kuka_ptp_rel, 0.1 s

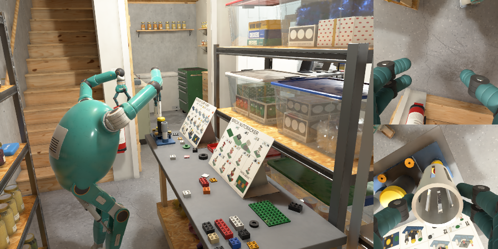R joints 140 24 -79 49 110 -104 16, 551 60 249, -1 0 -100, 75 67 -1, 46, tips 0 -31 145, 12 32 146, -12 32 146. L joints 134 96 -75 118 -59 105 -136, 387 289 243, -1 0 -100, -98 20 1, 60, tips 0 39 145, 12 -38 147, -12 -38 147. Torso joints 386. Base. Camera -652 -1703 683, 62 74 -27, 76 -65 -3

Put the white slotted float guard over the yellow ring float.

R: PTP_REL {A1 -0.73, A2 -0.14, A3 -0.07, A4 0.47, A5 -0.45, A6 0.67, A7 0.26}
R: GRIP(31.8)
L: PTP_REL {A1 -0.05, A2 0.09, A3 -0.02, A4 -0.02, A5 -0.03, A6 -0.02, A7 -0.12}
L: GRIP(60.2)
